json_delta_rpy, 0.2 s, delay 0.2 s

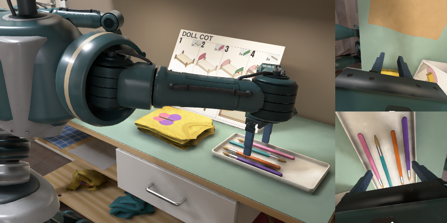R 495 -337 42, -9 1 -100, -100 -3 9, 110. L 427 185 129, 0 0 -100, 100 0 0, 36. Base. Camera -386 -737 568, 70 58 -41, 65 -76 1

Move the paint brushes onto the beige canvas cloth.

{"right": {"position": {"x": 1.0, "y": -0.1, "z": -4.6}}}
